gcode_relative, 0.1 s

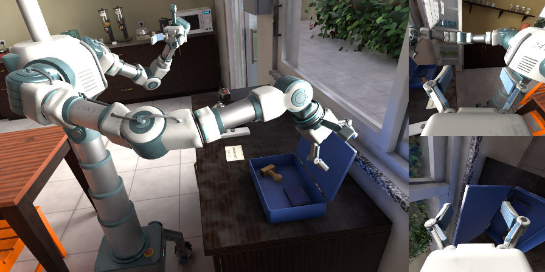R 764 -379 179, 59 0 -81, -76 -33 -56, 96. L 353 131 412, -28 -96 -7, -96 28 9, 96. Camera 425 -899 582, 2 87 -50, 99 -9 -12

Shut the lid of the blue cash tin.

T1 G91 G1 X-3.0 Y-0.1 Z-4.3 A0.5 B-0.4 C-0.6 S95.8
T2 G91 G1 X0.0 Y0.1 Z0.0
